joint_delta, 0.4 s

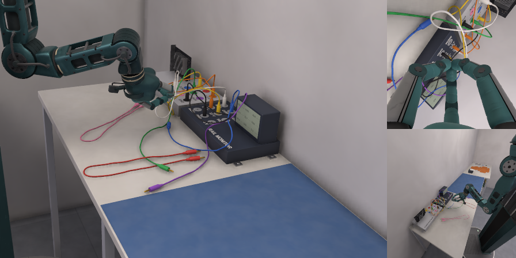R joints 57 -4 114 18 -101 -50, 386 -216 125, 85 2 -52, 52 -6 85, 1, tips 0 -10 153, 7 4 153, -7 4 153. Torso joints 779. Base. Camera -589 -1072 677, 71 54 -45, 63 -77 6

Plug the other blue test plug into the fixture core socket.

R533595282590380661499t500506498i492496497m507496497 B500500500
